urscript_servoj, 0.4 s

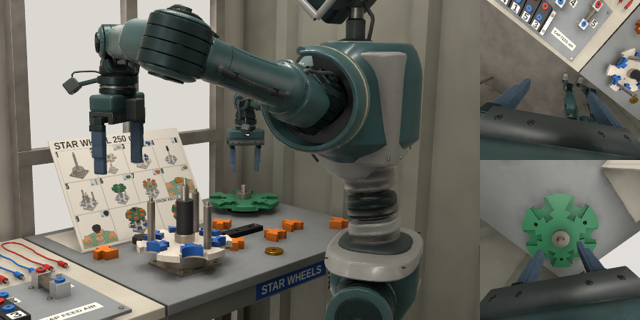R joints 77 64 -86 51 -89 80 -138, 481 -587 134, 0 0 -100, 83 56 0, 64. L joints 133 66 -123 118 -72 90 -133, 378 300 311, 0 0 -100, 1 -100 0, 110. Torso joints 493. Base. Camera -240 1282 527, 36 -91 -18, -93 -37 1
servoj([1.3376, 1.1222, -1.5052, 0.8936, -1.5557, 1.3969, -2.4009]) # right
rq_move(107) # right
servoj([2.3250, 1.1535, -2.1423, 2.0596, -1.2584, 1.5625, -2.3137]) # left
rq_move(0) # left
set_torso([0.493])
set_base([0.000, 0.000, 0.0000])

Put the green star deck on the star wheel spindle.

servoj([1.3268, 1.1058, -1.5064, 0.8650, -1.5589, 1.3790, -2.4017]) # right
set_base([0.000, 0.000, -0.0004])
